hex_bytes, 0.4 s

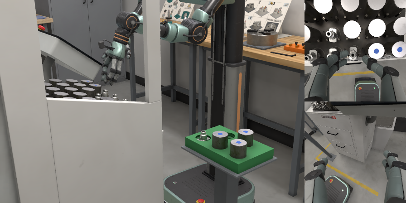R -204 528 2128, -28 57 -77, -90 12 42, 126, tips 0 -75 146, 12 74 147, -12 74 147. L -189 463 1525, -37 90 -23, -49 2 87, 33, tips 0 25 145, 12 -24 146, -12 -27 146. Base. Camera 620, -1 35 94, 100 3 0

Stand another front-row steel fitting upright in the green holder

8008008008008008000008008008008008008008008008007F37F88057F67F17E1BD08008037FD8007FA7FE8008077FE800800800
